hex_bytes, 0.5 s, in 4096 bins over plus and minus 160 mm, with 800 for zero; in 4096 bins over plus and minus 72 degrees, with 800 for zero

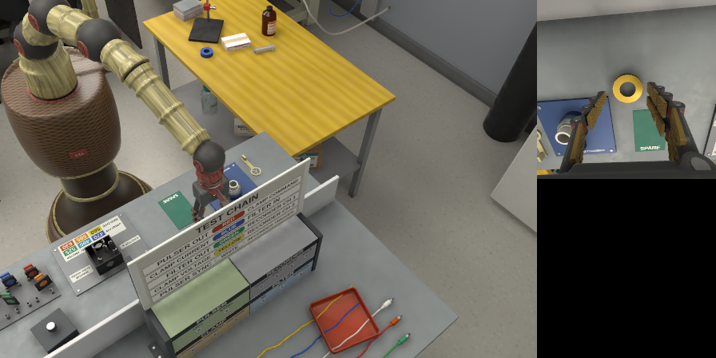R -117 1210 822, -1 100 1, -81 -1 -59, 72. Base. Camera 1261, 3 78 63, 100 -4 0

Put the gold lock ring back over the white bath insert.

80B80E82A80680580273F800800800
